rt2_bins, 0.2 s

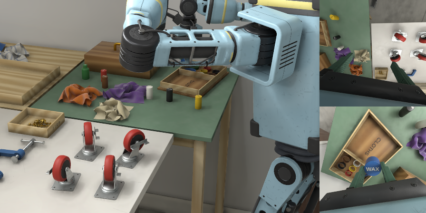R 572 -104 981, 1 1 -100, 34 94 1, 44. L 373 312 1155, 14 3 -99, -24 97 -1, 110. Base. Camera -774 1424 1748, 63 -64 -44, -71 -70 1

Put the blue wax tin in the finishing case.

0 146 99 127 128 129 114 172 128 128 128 128 128 128 0 128 128 128
